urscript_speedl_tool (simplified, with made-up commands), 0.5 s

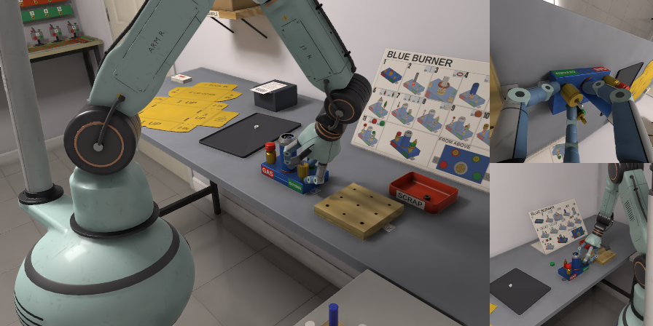R 98 487 876, -29 83 47, -21 -53 82, 41, tips 0 -29 146, 24 15 147, -25 15 147. Base. Camera 1404, -4 46 88, 100 9 0

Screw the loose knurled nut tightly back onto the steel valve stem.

speedl(in_tool([0.000, 0.000, 0.000, -0.01, 0.01, -0.09]), a=5)
rq_move(180)
set_thumb([0.000, 0.000, 0.000])
set_index([0.000, 0.000, 0.000])
set_middle([0.000, 0.000, 0.000])
set_base([0.000, 0.000, 0.000])
